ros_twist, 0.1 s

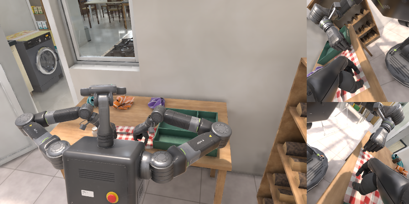R 378 -55 793, 0 0 -100, 0 100 0, 9, tips 15 29 124, 15 64 125, 6 44 75, -10 41 66, -21 39 60. L 366 125 792, 0 0 -100, -7 100 0, 10, tips 15 -29 124, 16 -65 125, 6 -44 75, -10 -40 66, -22 -39 60. Base. Camera -451 -347 1605, 82 21 -53, 20 -98 -6

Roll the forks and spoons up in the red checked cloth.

right_twist: {linear: {x: -0.001, y: -0.004, z: -0.011}, angular: {x: 0.00, y: 0.01, z: 0.05}}
right_gripper: {position: 0.010}
right_thumb: {thumb_x: 0.001, thumb_y: -0.009, thumb_z: 0.000}
right_index: {index_x: -0.002, index_y: 0.017, index_z: 0.000}
right_middle: {middle_x: 0.000, middle_y: 0.000, middle_z: 0.000}
right_ring: {ring_x: 0.000, ring_y: 0.000, ring_z: 0.000}
right_little: {little_x: 0.000, little_y: 0.000, little_z: 0.000}
left_twist: {linear: {x: -0.003, y: 0.003, z: -0.012}, angular: {x: 0.00, y: 0.00, z: 0.00}}
left_gripper: {position: 0.010}
left_thumb: {thumb_x: -0.005, thumb_y: 0.012, thumb_z: 0.000}
left_index: {index_x: -0.005, index_y: -0.009, index_z: 0.000}
left_middle: {middle_x: 0.000, middle_y: 0.000, middle_z: 0.000}
left_ring: {ring_x: 0.000, ring_y: 0.000, ring_z: 0.000}
left_little: {little_x: 0.000, little_y: 0.000, little_z: 0.000}
cmd_vel: {linear: {x: 0.000, y: 0.000}, angular: {z: 0.00}}
